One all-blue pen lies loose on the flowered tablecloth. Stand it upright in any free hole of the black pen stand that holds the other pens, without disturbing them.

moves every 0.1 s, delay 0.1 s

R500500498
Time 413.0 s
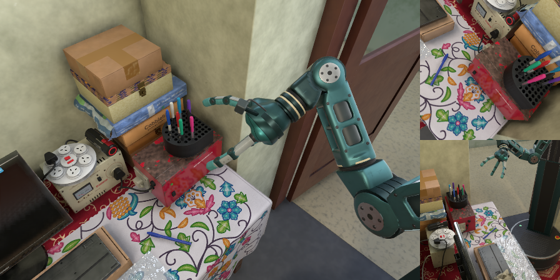C549 R509624361427565521530503595148t500416653i573542653m427542653e580620307

hold
hold
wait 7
R492502498499500497500t500506500i495497500m505497500
R484502499497499494500t500512500i490494500m510494500
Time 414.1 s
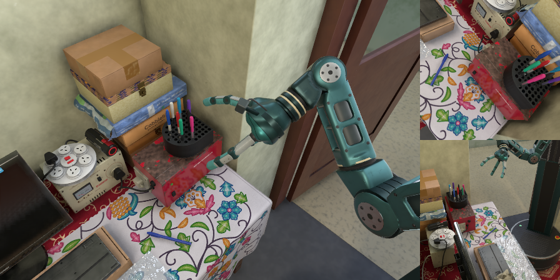C549 R508624361427565521530503595148t500416653i573542653m427542653e580620307

R473502500495499491500t500511500i490494500m510494500
R466503501494499488500t500509500i491495500m509495500
R460502499494499486500t500506500i491495500m509495500
R458501497494500484500t500505500i491495500m509495500
R460499494494501483500t500505500i491495500m509495500
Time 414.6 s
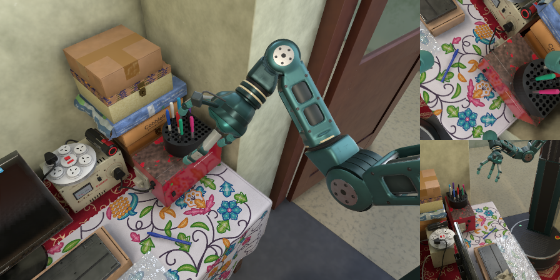C549 R492626362442580512529507595118t500431653i558533653m442533653e568612317

R462497492494501483500t500507500i491495500m509495500
R465495489495502483500t500508500i490495500m510495500
R467493486496503483500t500508500i490494500m510494500
R470492483497504483500t500508500i490494500m510494500
R473491481497504483500t500508500i490494495m510494495
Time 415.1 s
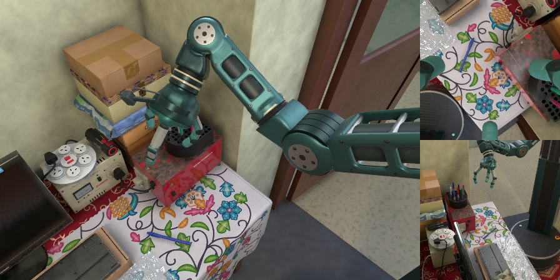C549 R472623357474596504536506593086t500443653i542524653m458524653e541590323

R478491480498504485500t500508500i490494490m510494490
R484491480499504488500t500508500i490494486m510494486
R491493483500503492500t500512494i490494488m510494488
R496494487501502495500t500512490i491495493m509495493
R500497492500501497500t500512487i491495497m509495497
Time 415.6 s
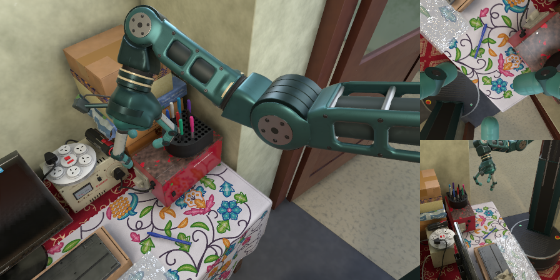C549 R464619349495600502543500590050t500460648i526515637m474515637e529574321

R502498494500500499500t500511489i495497499m505497499
Rt500510493i496497500m504497500
Rt500507497i498499500m502499500
Rt500506499
Rt500505500
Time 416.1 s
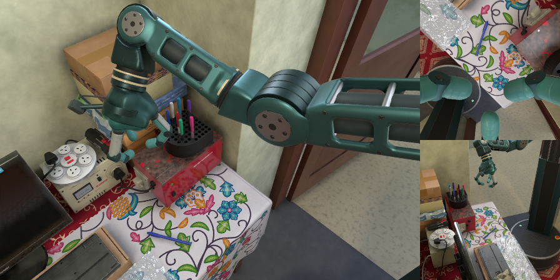C549 R463619349496600502543500590032t500473637i520511637m480511637e528573321

Rt500494502i497499499m503499499
R503500496t500502500i499500500m501500500
R503501496t500503499
R503503496e501483515
R504506495e501487515
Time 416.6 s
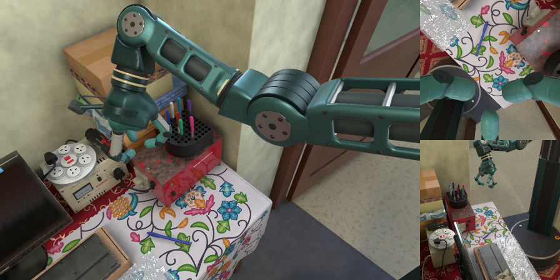C549 R463620349496600502543500590028t500477637i519511636m481511636e528573321

R504510495e501491515
R504513496e501494515
R504517496e500497515
R503519496e500499515
R503522496e500502515
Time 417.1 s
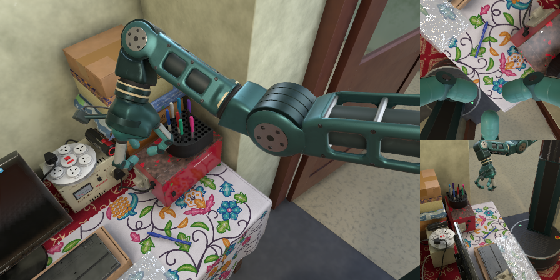C549 R463626349496600502543500590027t500478636i519511637m481511637e528579321

R504525495e501504514
R504524495e501502514
R504521496e501500514
R504519496e500500515
R504520496e501501514
